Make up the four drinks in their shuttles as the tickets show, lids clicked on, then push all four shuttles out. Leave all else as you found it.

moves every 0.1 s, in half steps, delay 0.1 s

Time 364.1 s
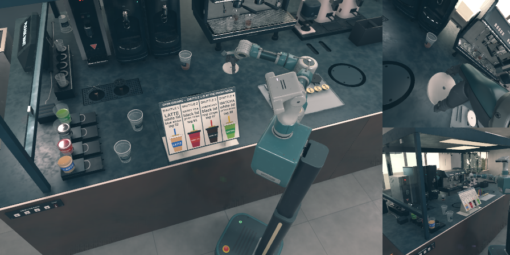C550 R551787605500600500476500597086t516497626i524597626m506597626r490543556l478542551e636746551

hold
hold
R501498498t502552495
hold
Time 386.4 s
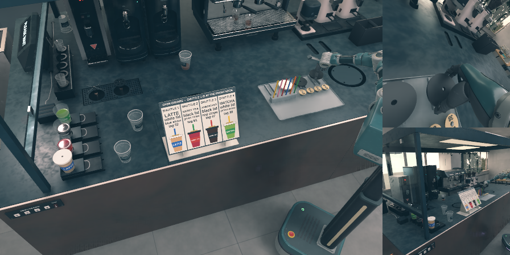C550 R708837656500600500539499592085t514494625i524594625m506594625r491540560l479539554e749753575

R499398496r500501498l500501498
R498398495499498502500
R491402490499494502500
R477404486500488500500t504555496m500476497r499501499l500501499
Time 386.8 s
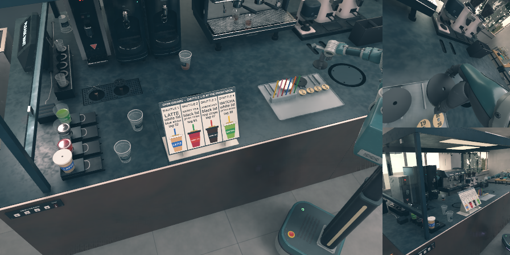C550 R707818656500600500538500592085t514494625i524594625m506594625r491540558l479540552e754750573

R461412478500480500500
R444424472500472500500
R435436469500468500500t505555496r500501499l500501499
R431446467500466500500
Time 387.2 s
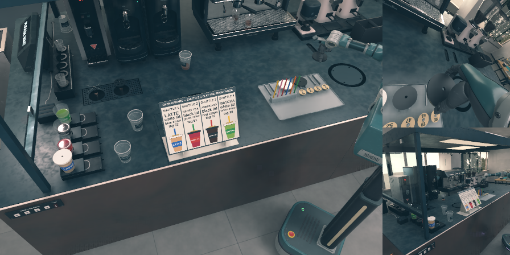C550 R696799651500600500519500598085t514494625i524594625m506594625r490541557l478541551e756748572

R429450467500466500500
R430452465500466500500
R430452465500464500500
R431452466500464500500
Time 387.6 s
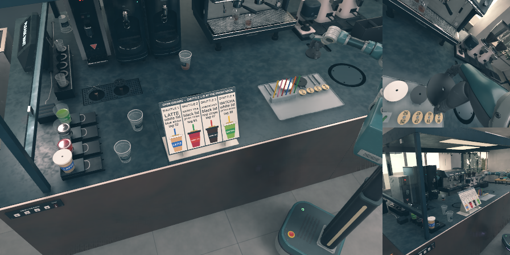C550 R682790645500600500497500600085t515494625i524594625m506594625r490542556l478542551e754747573

R439458468500470500500
R452468475500478500500
R470478483500484500500
R488490492
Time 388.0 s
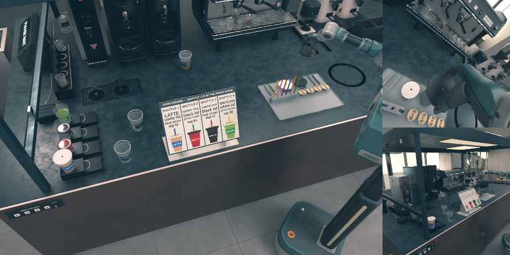C550 R670782640500600500476500597085t515494625i524594625m506594625r490542556l478542551e749746575

Rt503554496i497469498r500501499e503492499
hold
hold
R501498496
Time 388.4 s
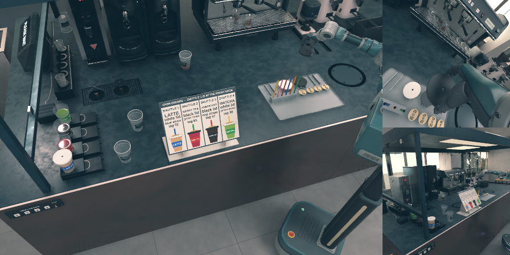C550 R669782639500600500475500597085t515494625i524594625m506594625r490543556l478542551e748746576

B501501501
B503503501
B507505502
B511508503
B515511505
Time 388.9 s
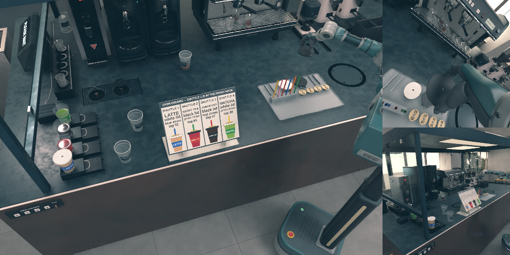C550 R667782639500600500474500597085t515494625i524594625m506594625r490543556l478542551e746746576

B518514506
B521516507
B524519508
Rt502553497 B528522509
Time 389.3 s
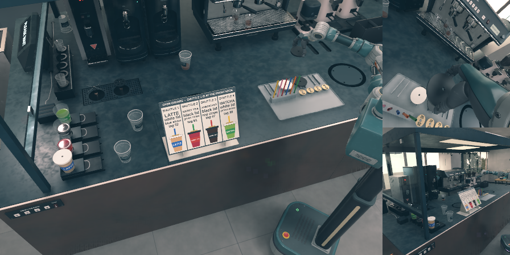C550 R654782638500600500473500596085t515494625i524594625m506594625r490543556l478542551e735746576

B531524510
B534526511
B536528512
B539531513
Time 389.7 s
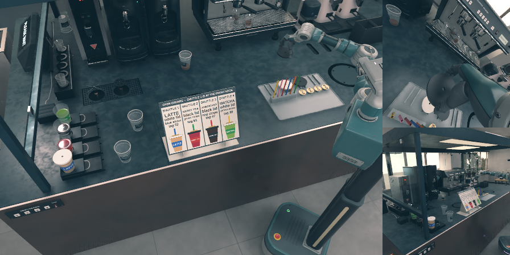C550 R632782635500600500470500595085t514494625i524594625m506594625r490543556l478542551e714746575

B542533514
B544535514
B546537515
B548538516
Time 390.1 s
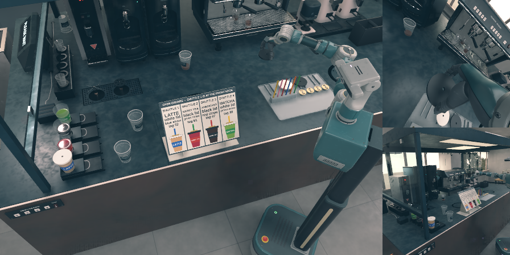C550 R602782630500600500466500594085t514494625i524594625m506594625r490543556l478542551e687746573

B550539517
B552541517
B554543517
B555543518
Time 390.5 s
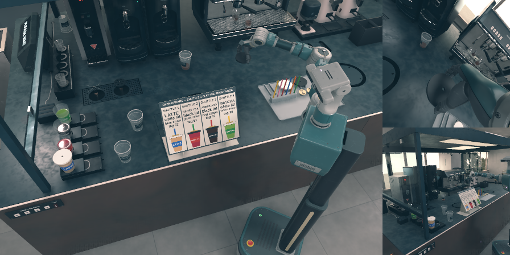C550 R566782622500600500461500592085t514494625i524594625m506594625r490543556l478542551e653746570

B555544518
B556545518
B557545518
B558545519
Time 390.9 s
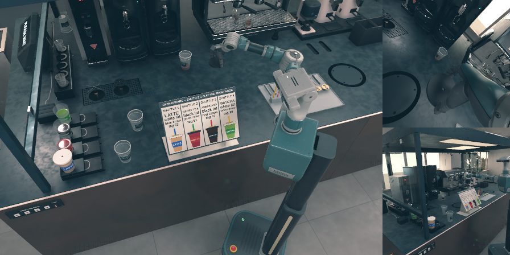C550 R526782611500600500456500590085t514494625i524594625m506594625r490543556l478542551e616746564

B558545519
B557546519
Rt503552497 B557546519
B556545519
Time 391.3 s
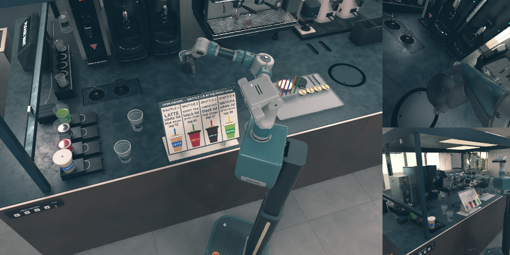C550 R480782596500600500451500587085t514494625i524594625m506594625r490543556l478542551e569746553

B556544518
B555543518
B554542517
B552541517
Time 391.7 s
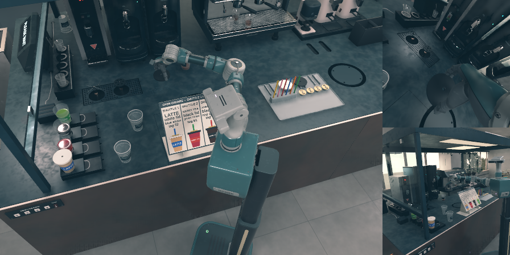C550 R447782582500600500447500585085t514494625i524594625m506594625r490543556l478542551e542746545

B550540517
B549539516
B547537515
B545535515
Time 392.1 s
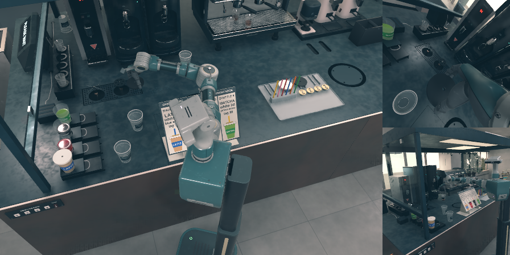C550 R409782564500600500442500581085t514494625i524594625m506594625r490543556l478542551e502746531

B542533514
Rt503551498i497469498m500476498 B540531513
B537529512
B535527511
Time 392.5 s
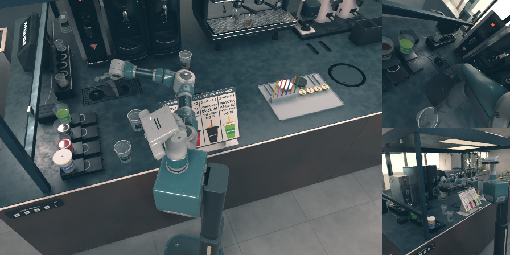C550 R384782551500600500439500579085t514494625i524594625m506594625r490543556l478542551e482746524

B532525510
B528523509
B525520509
B522517507
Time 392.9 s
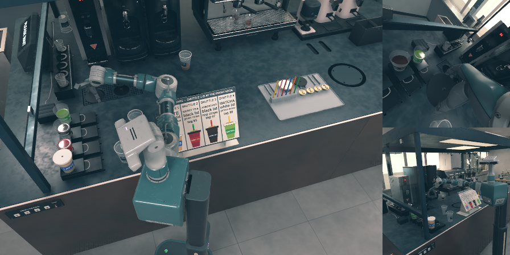C550 R363782540500600500436500577085t514494625i524594625m506594626r490543556l478542551e463746515

B519514506
B515511505
B511509504
B508506502
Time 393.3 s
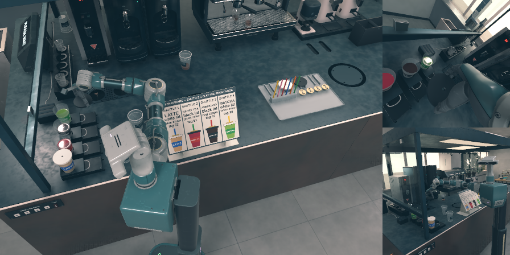C550 R351782532500600500435500576085t514494625i524594625m506594626r490543556l478542551e451746510

B504503501
hold
R503498499499500502500
hold
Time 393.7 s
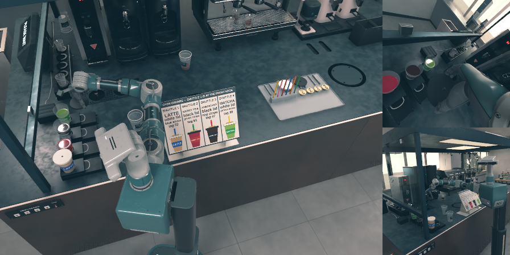C550 R348782530500600500435500576085t514494625i524594625m506594626r490543556l478542551e448746508

hold
hold
R498516482500494500500
R495536466500488500500
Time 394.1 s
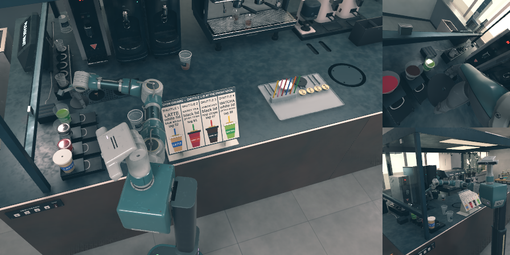C550 R348782530500600500434500575085t514494625i524594625m506594626r490543556l478542551e448746508

R494554451502482501500
R488564443502478501500
R484570442500476500500
R477568443500478500500
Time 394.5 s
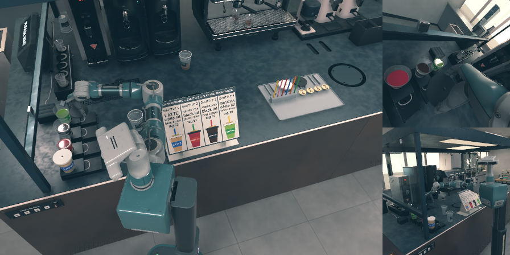C550 R346793521500600500425499567085t514494625i524594625m506594626r490543556l478542551e449747508

R465562456500486500500
R453552471
R462542482
R480534491500500500500
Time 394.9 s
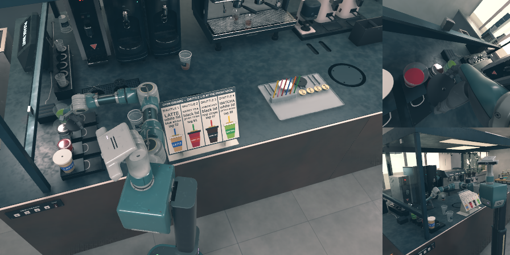C550 R339806512500600500419500558085t514494625i524594625m506594626r490543556l478542551e442750507

R495524496
R501516496
R503508497i497468498m501476497
hold
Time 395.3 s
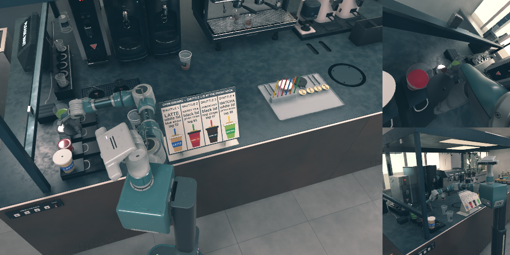C550 R336813511500600500419500558085t514494625i524594625m506594626r490543556l478542551e438752507

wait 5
R503498499
hold
hold
hold
R484500484
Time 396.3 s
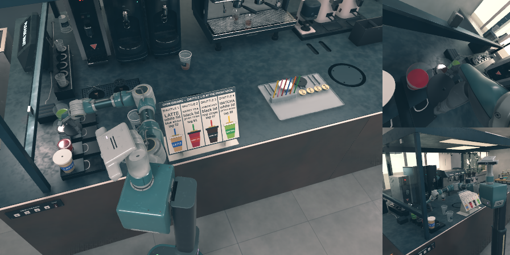C550 R336813511500600500419500558085t514494625i524594625m507594626r490543556l478542551e438752507

R466502469e456500491
R451504458
R448504454503500499500
R455510459
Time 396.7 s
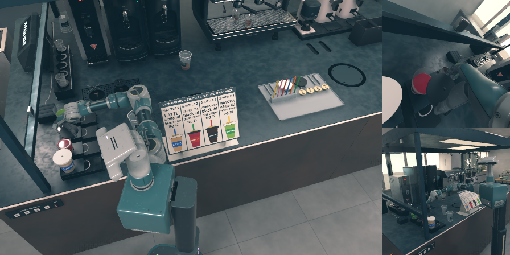C550 R328814505500600500419500558085t514494625i524594625m507594626r490543556l478542551e428753504

R467516467
R483522481
R496524492
R503522497
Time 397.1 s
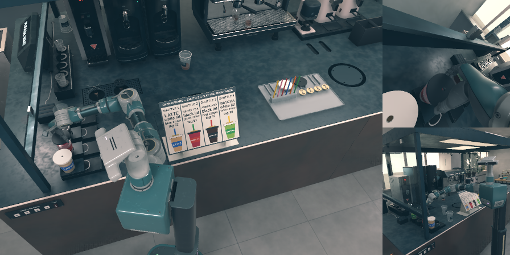C550 R321818500501600501419500558085t514494625i524594625m507594626r490543556l478542551e422754502

R503518497
R501516496
R501520496
R503526499
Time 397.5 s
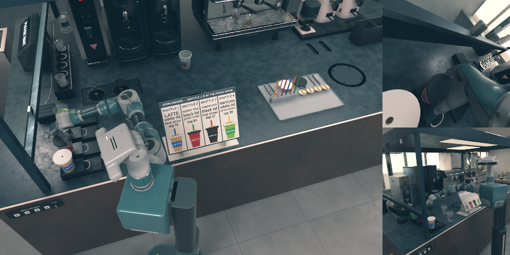C550 R321821500500600501419500558085t514493625i524593625m507593626r490543556l478542551e422756501

R503530499
Rt504557496i498471498m499476496
hold
hold
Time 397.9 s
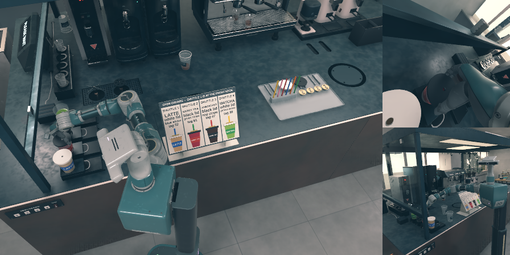C550 R321822500500600500419500558086t513493624i524593625m506593626r490543556l478542551e421756501

R504528499
R504530499
hold
hold
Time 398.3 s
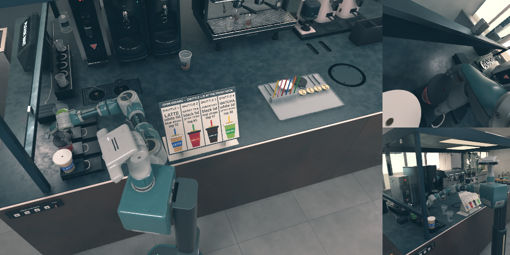C550 R321822500500600500419500558086t512492624i524593625m505593626r490543556l478542551e421756501

R505514498
R505500498
R503488499
R503476497
